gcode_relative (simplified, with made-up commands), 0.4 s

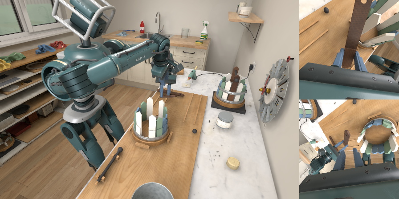R 450 -18 1169, 1 47 -88, -14 -87 -47, 24. L 420 122 1005, 16 -53 -83, -84 -52 17, 30. Base. Camera 637 -705 1501, -30 80 -53, 93 36 2

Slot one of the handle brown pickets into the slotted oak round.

T1 G91 G1 X4.3 Y-7.4 Z-9.9 A9.5 B-3.8 C5.1 S24.2
T2 G91 G1 X29.7 Y-23.7 Z20.8 A-9.0 B-13.3 C-23.6 S21.2
